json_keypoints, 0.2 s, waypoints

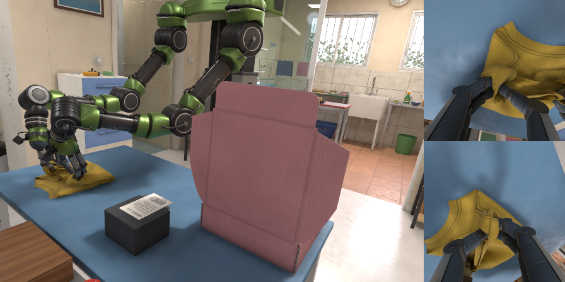R 652 -86 802, -30 -5 -95, -53 -82 22, 0, tips 0 -10 144, 12 3 146, -12 4 146. L 615 32 804, -30 -5 -95, 34 -94 -6, 0, tips 0 14 144, 12 -3 146, -12 -4 147. Base. Camera 880 909 1188, -68 -68 -28, -72 69 8
{"right": {"points": [688.1, -79.6, 916.0, 657.2, -77.9, 799.6, 646.5, -94.2, 804.0], "thumb": [0.0, -9.7, 144.2], "index": [11.5, 2.6, 146.5], "middle": [-11.5, 3.6, 146.4]}, "left": {"points": [650.7, 37.9, 918.0, 618.7, 22.5, 802.9, 611.8, 41.3, 804.1], "thumb": [0.0, 13.7, 144.2], "index": [11.5, -3.1, 146.3], "middle": [-11.5, -3.5, 146.8]}, "base": [0.0, 0.0, 0.000]}

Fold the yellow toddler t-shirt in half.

{"right": {"points": [689.9, -79.5, 913.8, 658.5, -77.8, 797.6, 647.9, -94.2, 801.9], "thumb": [0.0, 19.8, 125.5], "index": [11.5, -21.4, 131.5], "middle": [-11.5, -20.3, 132.4]}, "left": {"points": [652.4, 37.7, 916.1, 619.7, 22.2, 801.2, 612.8, 41.0, 802.4], "thumb": [0.0, -15.6, 127.1], "index": [11.5, 18.9, 133.3], "middle": [-11.5, 21.4, 131.9]}}
